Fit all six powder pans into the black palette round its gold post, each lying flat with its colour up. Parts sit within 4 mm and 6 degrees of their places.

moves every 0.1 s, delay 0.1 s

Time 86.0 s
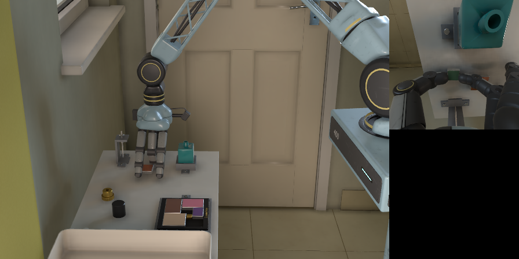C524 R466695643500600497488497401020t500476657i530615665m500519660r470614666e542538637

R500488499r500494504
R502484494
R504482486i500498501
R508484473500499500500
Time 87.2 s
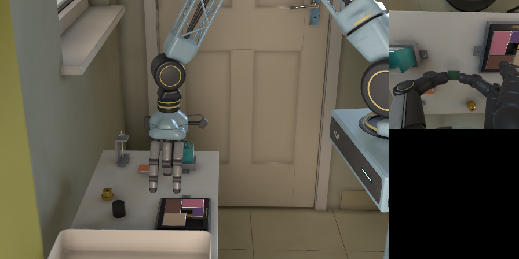C524 R479685602499600498492498400020t500476658i530606670m500519660r470606671e542519614

R518505442500498500500
R516508447
R514510454499498500500
R510509468
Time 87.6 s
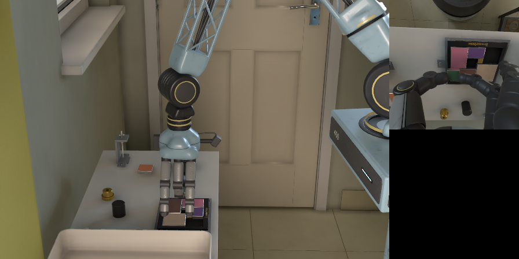C524 R487687577499600498495498400020t500476658i530606670m500519660r470606671e536515597

R506507481
R503504491
hold
hold
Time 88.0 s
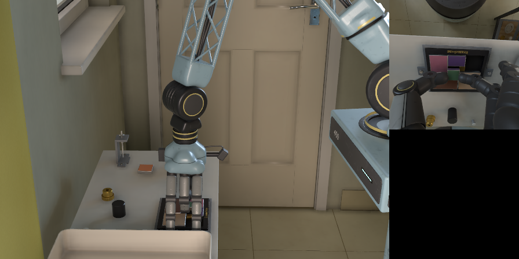C524 R490690567500600497496497400020t500476658i530606670m500519660r470606671e532515590

hold
hold
R500502500499499500500
R500504501498499500500
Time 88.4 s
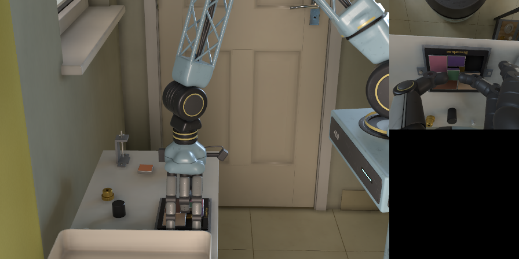C524 R490690567500600497496497400020t500476658i530606670m500519660r470606671e532515590

R499505501498499500500
R500504501
R500504500
R501504500
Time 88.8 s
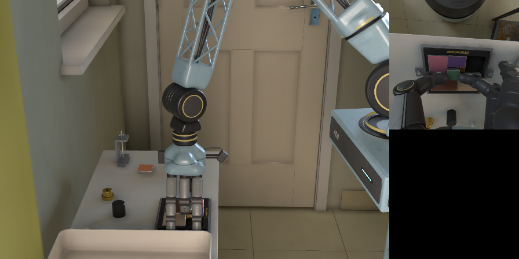C524 R490692568500600495497495400020t500476658i530606670m500519660r470606671e531517593

hold
hold
hold
R500501499
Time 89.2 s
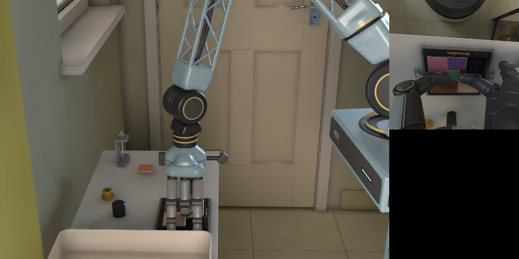C524 R490693568500600495497495400020t500476658i530606670m500519660r470606671e531518593

R500502499
hold
hold
Rt500501500m500498499
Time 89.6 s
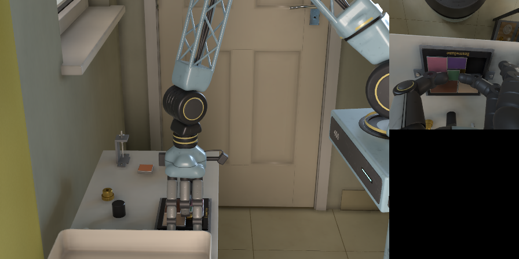C524 R490694567500600495497495400020t500476657i530606670m500519660r470606671e530518592

R500500500t500500501m500499500
R500499500t500499500m500501500
R500498500
R500493500t500498500i500501499m500502500r500501499
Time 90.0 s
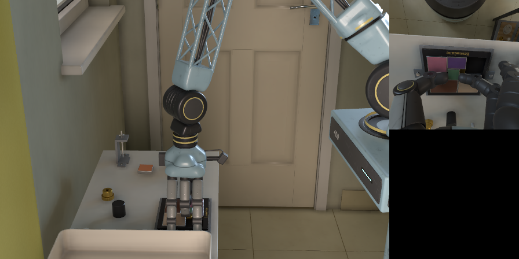C524 R490693567500600495497495400020t500476658i530606670m500519660r470606671e530518592

R499488501t500495500i500510494m500506500r500510494
R497486506t500492501i500513492m500509500r500514490
R494487513t500489502i500513491m500511500r500513490
R487490526t500492501i500509493m500509499r500505496
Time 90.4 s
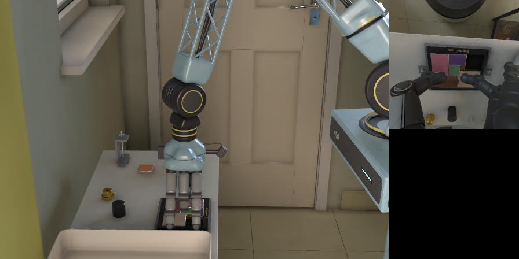C524 R489689569500600495497495400033t500470658i530617664m500526661r470616665e534515594

R481493538501501500500t500496500i500506495r500505496
R476496549i500504496m500502500r500505496
R473498554t500500499r500505496
R472500557500501500500i500502498r500504496
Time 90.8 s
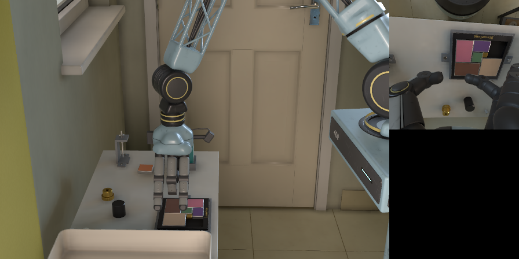C524 R480686586500600496496496400045t500465658i530623659m500533660r470621660e538517605

R471501558501501500500i500505496
R471502557501501500500r500504496
R472503556501501500500i500502498
R475504551
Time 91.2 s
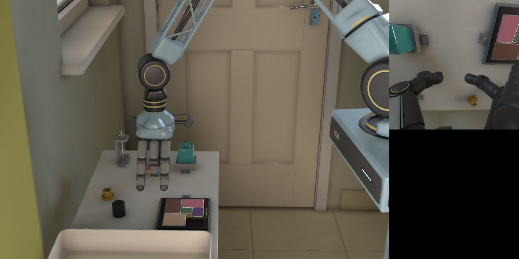C524 R468686610500600496495496400045t500465658i530625657m500533660r470621660e539525620

R479505543501501501500
R485507530
R490508519r500505496
R495505509
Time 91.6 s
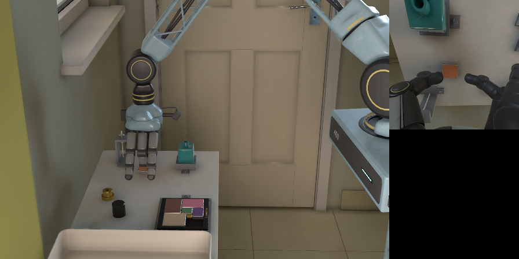C524 R460689627500600496494496400045t500465658i530624657m500533660r470622660e538533629

R499502502r500503497
hold
R500500499501500500500r500499500
hold
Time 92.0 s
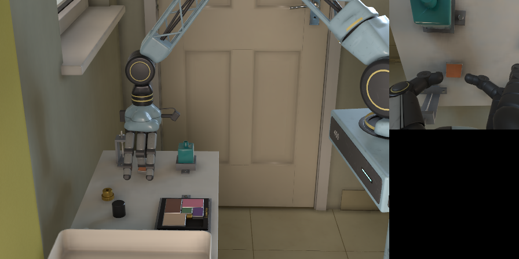C524 R459690628500600497494497400045t500465658i530624657m500533660r470625656e538535630

hold
R500507500500501500500r500501500
R500514500r500500501
R500515499r500500501
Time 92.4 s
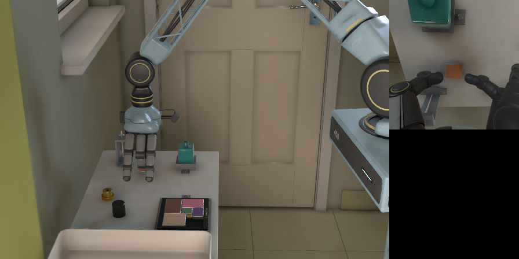C524 R459692628500600497493497400045t500465658i530624657m500533660r470626656e537535629

R500511500
R500506500
Rr500501499
hold
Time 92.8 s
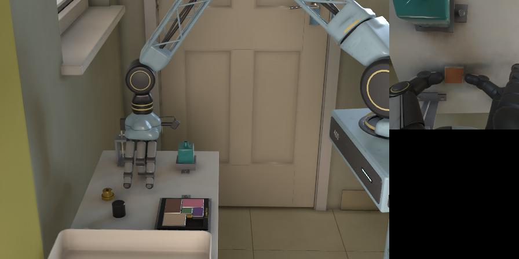C524 R459696628500600497493497400045t500465658i530624657m500533660r470623658e534538630

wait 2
Rt500503500m500498500
Rt500507500m500495500
Rm500495500
Rm500495500
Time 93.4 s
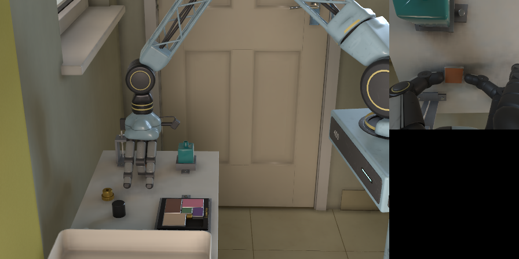C524 R459696628500600497493497400041t500467658i530624657m500531660r470623658e534538630

Rt500503500m500495500
Rt500499500i500499501m500497499r500501499
Rt500500499i500494505m500496498r500497502
R500500500i500493506r500495504
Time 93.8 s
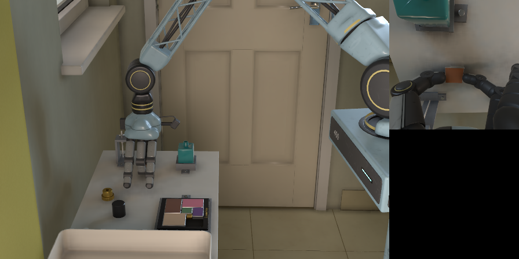C524 R459696628500600497493497400034t500470658i530624658m500528660r470623659e535538630

R500498500t500503499i500492506m500497499r500495504
R500497500i500492506r500498502e503499503
R500496500i500492506
R500493500i500492505m500496499r500500499
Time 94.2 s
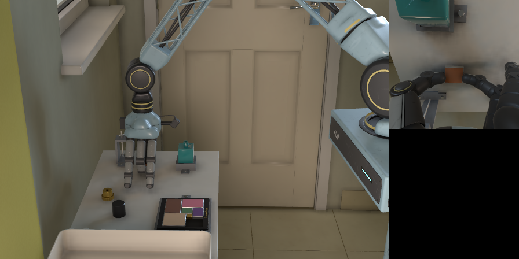C524 R459695628500600497493497400033t500470658i530614665m500527660r470614666e535538630

R501489499500501500500r500499500
R503485494500504500500i500496502r500498501
R506484487500508500500i500498501r500493504
R512487474500515500500
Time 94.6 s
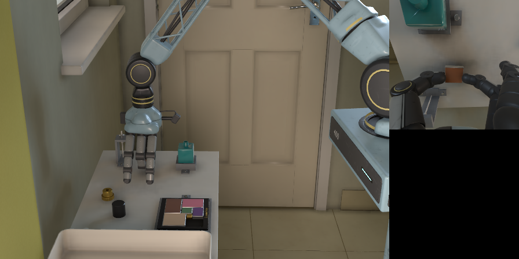C524 R460690626500600497489497401033t500470658i530607670m500527660r470613666e537535629

R518491462500523500500r500494504
R523494451500529500500
R526496446500532499500
R527498445500533499500
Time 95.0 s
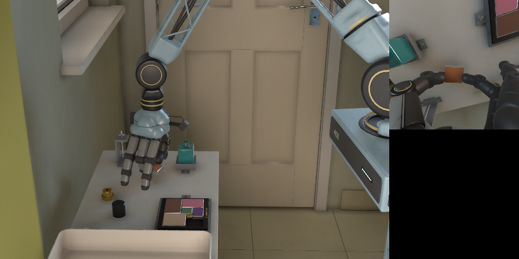C524 R468687609498600498455497411033t500470658i530606670m500527660r470606671e537524616

R526500447500532500500
R524500450500530500500
R523500453500529499500
R521499455499528499500
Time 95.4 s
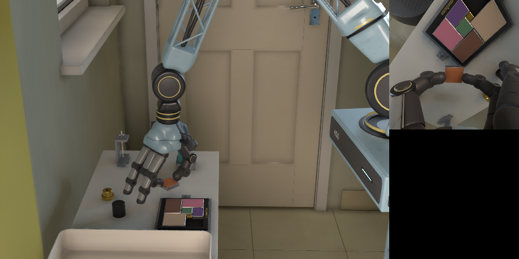C524 R479686587497600499420497440033t500470658i530606670m500527660r470606671e534515594

R521500456499526500500
R520500458500525500500
R520501458500525499500
R519502458500524499500
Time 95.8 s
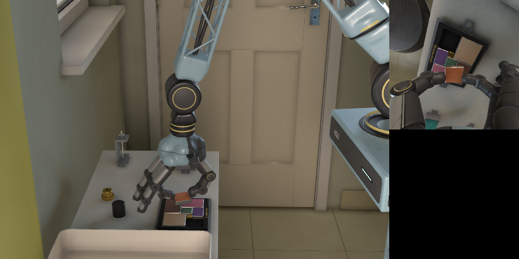C524 R488687569497600500403497476033t500470658i530606670m500527660r470606671e533511575

R517505465500520500500
R512507475500514500500e497502477
R506507487500508500500
R503507496
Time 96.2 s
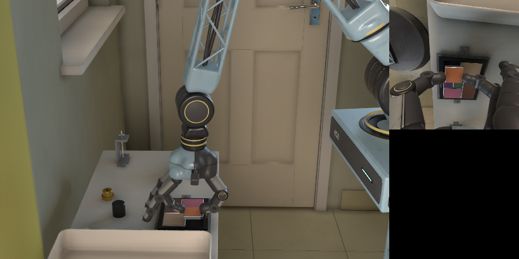C524 R494689556497600500400497502033t500470658i530606670m500527660r470606671e533510560

R501506499
R500503500499500500500
hold
hold
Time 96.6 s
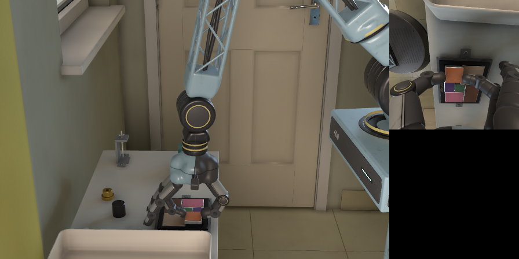C524 R494691555497600500400497504033t500470658i530606670m500527660r470606671e531511559

hold
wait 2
R501502501
R502504501
R501505501
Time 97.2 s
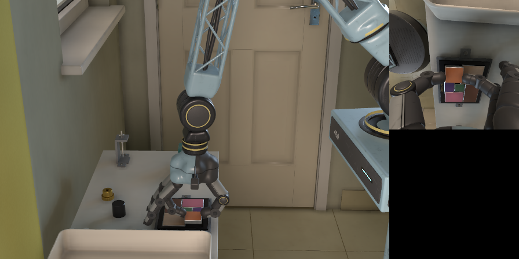C524 R494691555497600500400497504033t500470658i530606670m500527660r470606671e531511559

R500504500
R500505500
R500505500
R500503500
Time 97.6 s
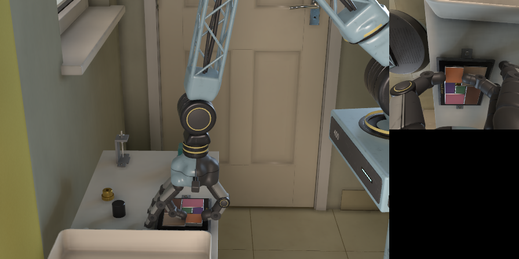C524 R495693556497600500400497504033t500470658i530606670m500527660r470606671e529513559

hold
hold
Rt500501499m500498499
Rt500499500m500499500
Rm500501500
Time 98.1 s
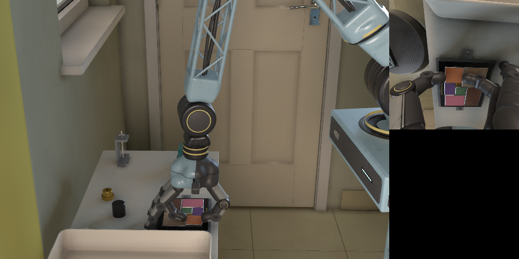C524 R495694556497600500400497504033t500470658i530606670m500527660r470606671e529513559

R500498500t500499500
R500489500t500498500i500503498m500503500r500503498
R501477500t500495500i500511493m500506500r500511493
R501463500t500492504i500513491m500509503r500514490
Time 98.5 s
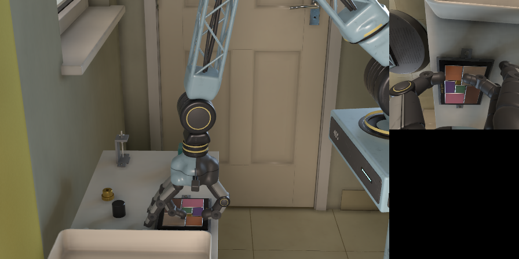C524 R495691556497600500400497504036t500469658i530608669m500528660r470607670e530512559

R500455500t500489509i500512491m500511508r500513490
R500458500i500508493m500508508r500509493
R500469500i500506495r500506495
R499485500t500496503
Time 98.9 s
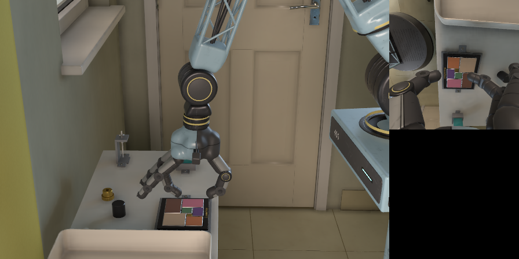C524 R495674556496600500400496503059t500458666i530622659m500540668r470623659e546501560

R499495500t500499501
Rt500499500
Rt500502498
hold
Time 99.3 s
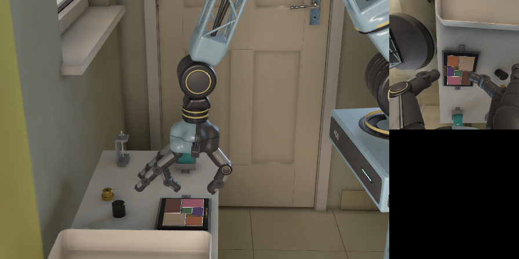C524 R495671556497600500400497504062t500456668i530624657m500540669r470624657e549499561

hold
hold
hold
hold
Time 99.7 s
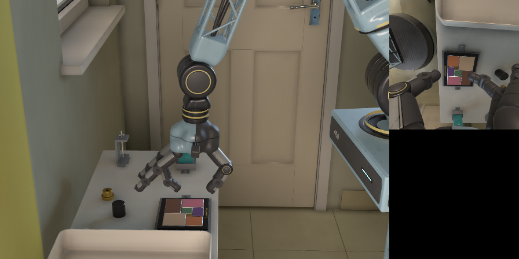C524 R495671556497600500400497504059t500458666i530624657m500540669r470624657e549499561

hold
hold
hold
hold
